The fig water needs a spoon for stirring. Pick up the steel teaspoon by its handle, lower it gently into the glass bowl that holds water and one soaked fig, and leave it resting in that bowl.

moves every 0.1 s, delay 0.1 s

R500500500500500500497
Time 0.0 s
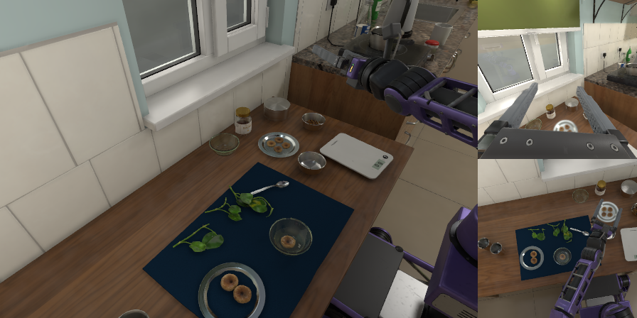C541 R555565425469507595593523529080e603549282

R496506500499497498500
R489514498499493495500
R489514498499492495500
R494507498e502495504
R499502500e495505498
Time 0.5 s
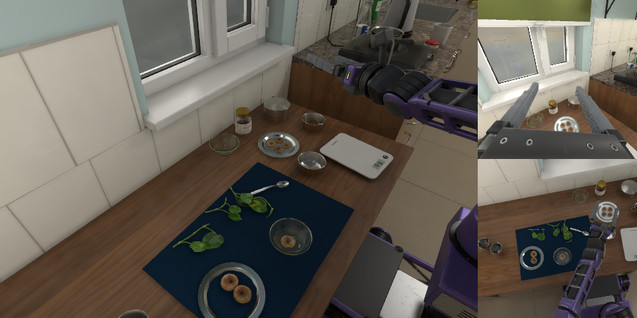C541 R552570425461510592591519537077e605544286

Re493508496
R495509500499495496494e499497504
R485524497497486490500e508478519
R484527497497485490500e508477522
R491515498e501491511
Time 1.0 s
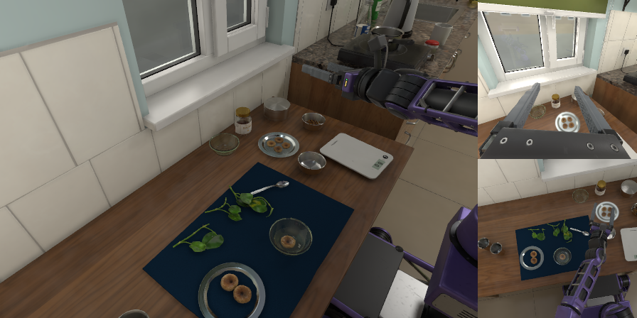C541 R548576424451517586587512547071e605542288

R497504498500497498500e496503500
R494511498499493495493e498496507
R485531497497484489500e501480528
R480545496495477484494e503470547
R479549494495474482500
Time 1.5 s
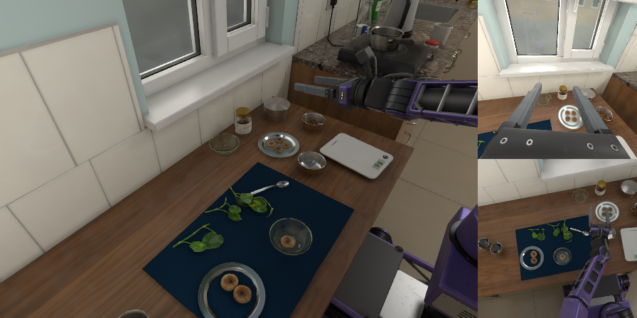C541 R542587423438527574577502564059e604536296

R480550493495473482493
R482549492495473483500e500479564
R484548492495473483493e485494554
R485548492495473482500e471508543
R487550492495473481493e461518537
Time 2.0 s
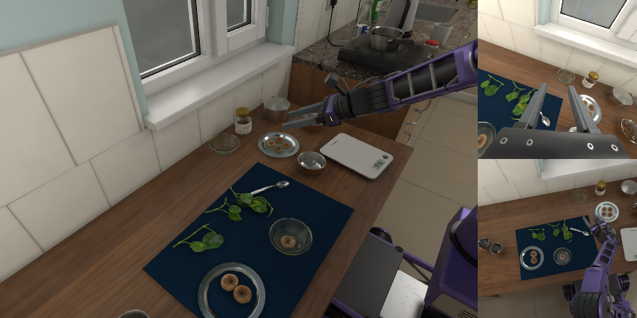C541 R532614419424555536536489593044e601526326

R489551493495473481500e456526533
R490551493495474482497e455533530
R491551493495474482500e457538528
R492549493496476483500e463538526
R493546494496480486500
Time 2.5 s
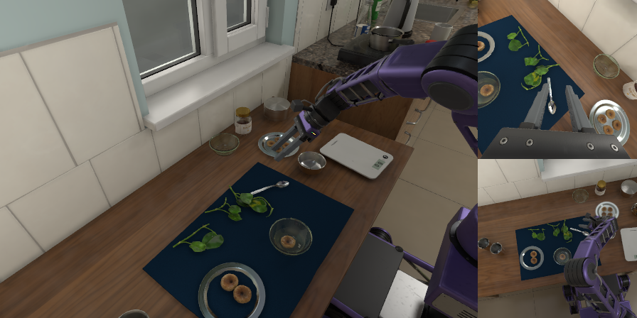C541 R526642415440580495483494598034e579541344

R493538495497486490500
R493530497499493495500e478530503
R495519498e484523496
R498509498
hold
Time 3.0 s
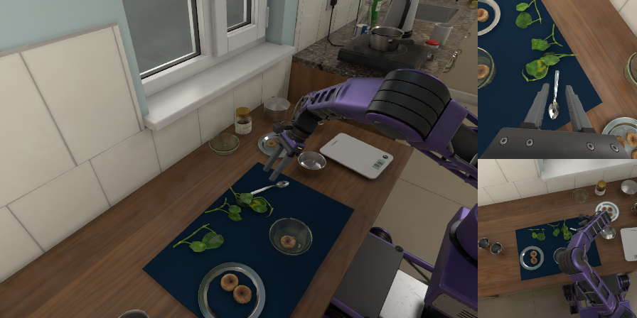C541 R523658412453586482466501594034e565558349

hold
hold
R499507500500500500496
R498515499500500500490
R497521498
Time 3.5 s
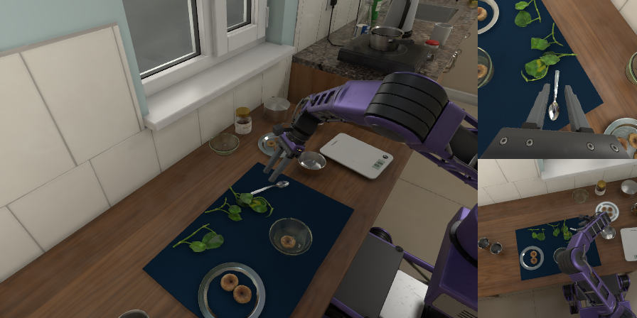C541 R523660412453586483466500594025e565559349

R495523498e490518499
R496520498e490518498
R497515499e494512499
R498510500e497506501
R499507500500501500497
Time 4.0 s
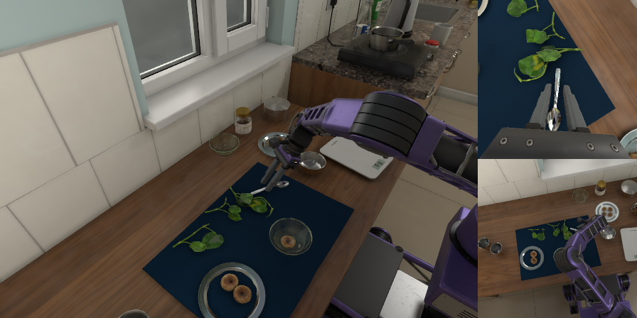C541 R521671411453586483466500594024e560567349

R500502500500501500497
R500501500500500500500
R500500499500500500486
hold
hold
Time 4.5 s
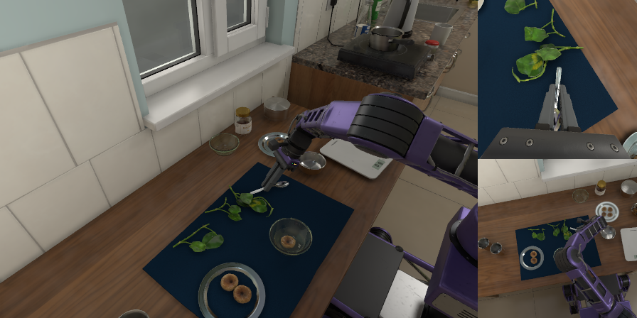C541 R521672411453586483467500594008e560568350

hold
R500500500500500500497
hold
hold
R500495500
R500488500
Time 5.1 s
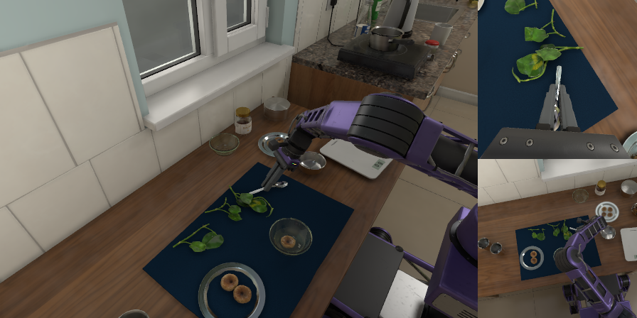C541 R521672411453586483467500594007e560568350

R500480497
R501474493
R501468483
R502465473500500501500
R502470462499502503500e522468469
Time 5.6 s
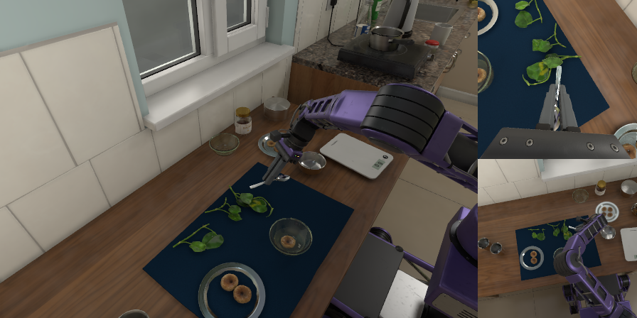C541 R521660408452586483467500594007e564560344

R502479456498504506500
R501487453498505508500
R501492451498505508500
R502497451497505507500
R502501452497504507500
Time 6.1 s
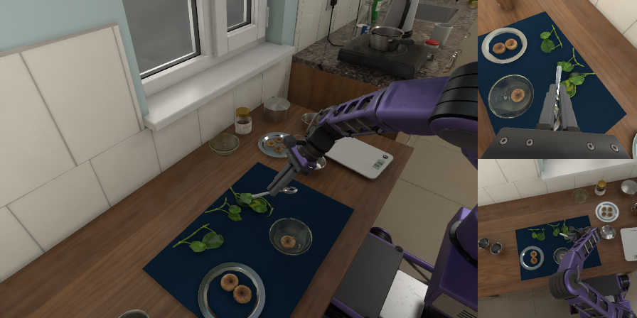C541 R522649384442580485474499597007e576545326

R501505455498504507500
R501508461498504507500
R501509470498503505500
R501509479499502504500
R500506489
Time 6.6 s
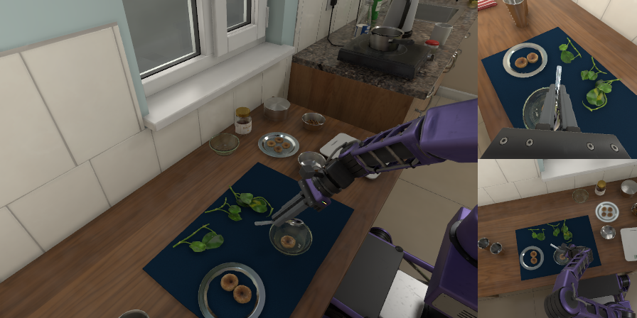C541 R523652362432572487482500598007e584542313

Re500500500
hold
R500500500
R500501500
R501504499500501502500
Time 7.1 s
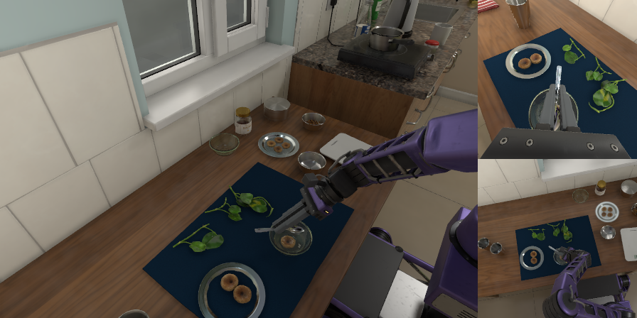C541 R523654359430570487482500598007e584543311

R501508499499501504500
R501511500499500505500
R501512501499500505500
R500511500499501504500
R500509500
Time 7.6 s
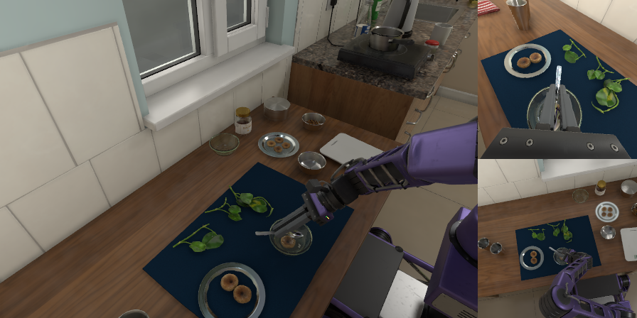C541 R524658359425565487483500599007e578549311

R500507500500500501500
R500505500
R500504500
R500502500
hold
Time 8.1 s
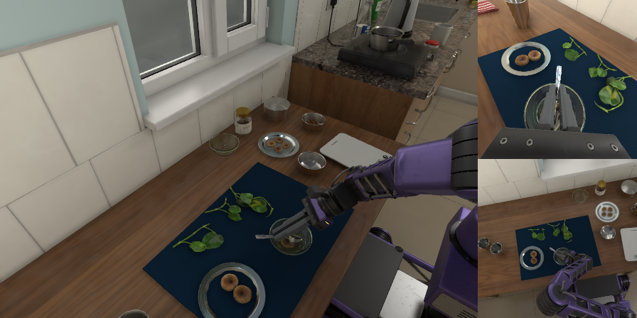C541 R524662359424564487484500599007e574554311

hold
R500500500500500500510
hold
hold
hold
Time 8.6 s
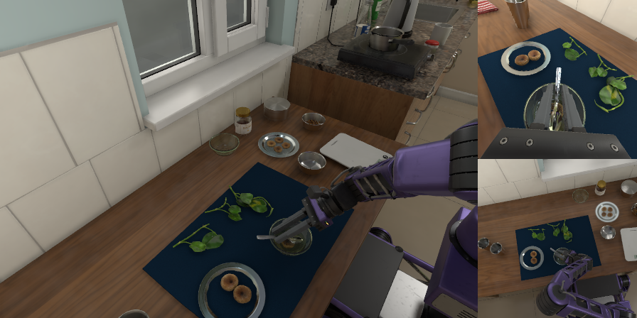C541 R524662359424564487484500599017e574554311

R500497500
R500491500e508488502
R502483500500500500518e514481503
R504476500e520475502
R506471501500500500536e526471503
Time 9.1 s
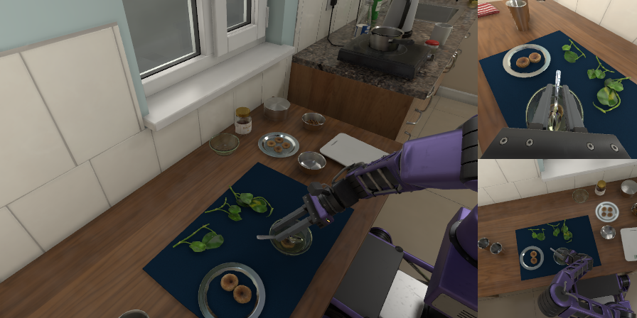C541 R524658359424564487484500599027e577549312

R510468502e532468505
R512470502500500500531e533470507
R511476502
R508485501
R503494500
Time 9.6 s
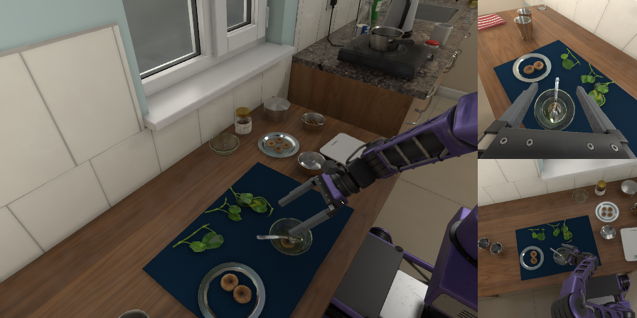C541 R529642360424564487484500599080e593534314

R500499500
hold
hold
R500500500
hold
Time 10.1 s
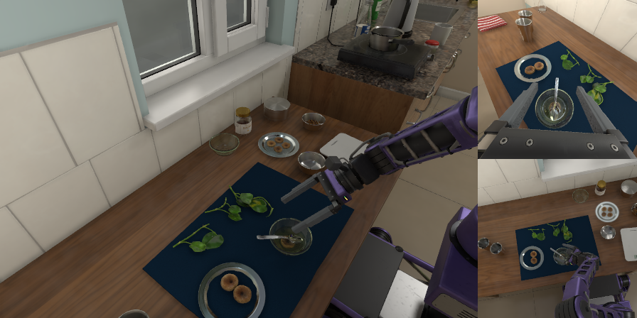C541 R530641360424564487484500599080e595532315

hold
hold
hold
hold
hold
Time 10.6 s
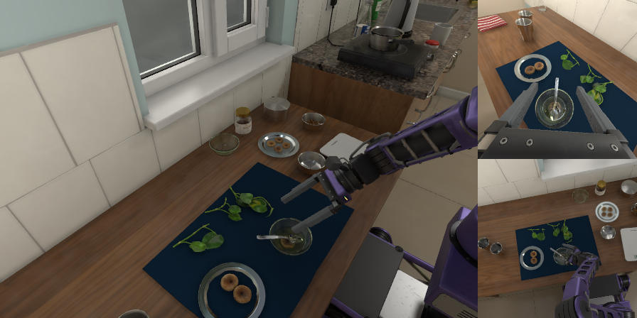C541 R530641360424564487484500599080e595532315

hold
hold
hold
hold
hold
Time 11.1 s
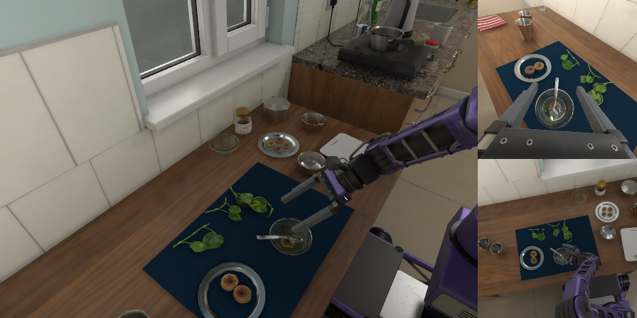C541 R530641360424564487484500599080e595532315

done
